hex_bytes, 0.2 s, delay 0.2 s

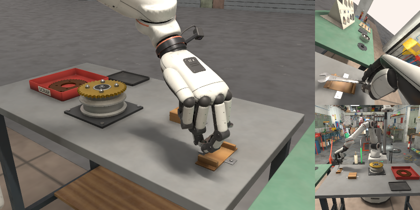R 96 330 583, 2 100 -3, 59 -3 -80, 9, tips 21 51 176, 34 78 178, 9 84 177, -15 61 80, -31 60 72. Base. Camera 409, -1 39 92, 100 1 0

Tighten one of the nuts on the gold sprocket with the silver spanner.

8177BE68B806808774FFF800800800800800800800800800800800800800800800800800800
